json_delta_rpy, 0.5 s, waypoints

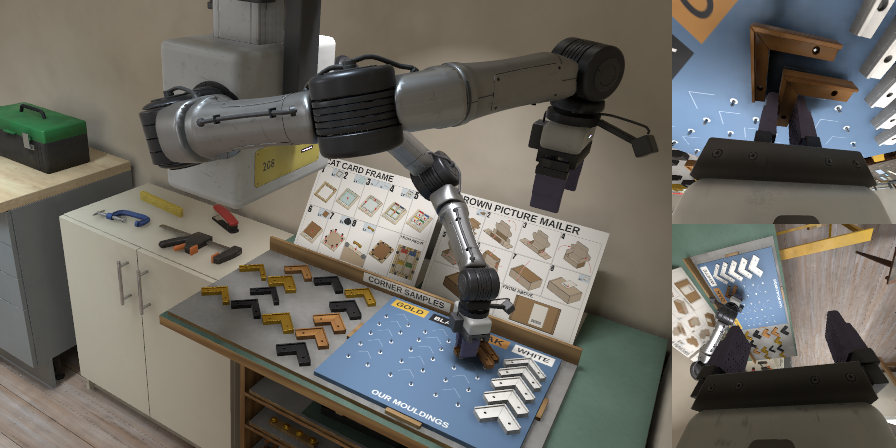R 584 -35 589, 0 0 -100, 0 -100 0, 94. L 420 270 50, 0 0 -100, 71 -71 1, 17. Base. Camera 732 -906 902, -46 78 -43, 84 53 7

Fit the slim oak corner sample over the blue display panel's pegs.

{"right": {"position": {"x": -0.1, "y": 0.0, "z": -0.1}}, "left": {"position": {"x": -0.8, "y": -0.2, "z": -11.2}, "rotation": {"roll": 0.5, "pitch": 0.1, "yaw": 0.5}, "grip": 0.00}}
